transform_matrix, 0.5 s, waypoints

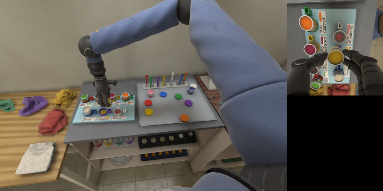R 707 61 123, 0 0 -100, -96 27 0, 41, tips 0 -32 176, 15 31 178, -15 32 178. Base. Head -15 46. Camera 136 -24 720, 67 -18 -72, -26 -97 0
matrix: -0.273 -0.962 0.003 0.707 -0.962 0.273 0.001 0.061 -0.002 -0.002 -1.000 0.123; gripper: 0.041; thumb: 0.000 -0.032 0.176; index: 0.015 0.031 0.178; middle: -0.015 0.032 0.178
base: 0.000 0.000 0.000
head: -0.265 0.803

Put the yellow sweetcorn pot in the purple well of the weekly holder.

matrix: -0.216 -0.976 0.001 0.701 -0.976 0.216 0.007 0.108 -0.007 0.000 -1.000 0.100; gripper: 0.026; thumb: 0.000 -0.021 0.173; index: 0.015 0.022 0.176; middle: -0.015 0.022 0.176
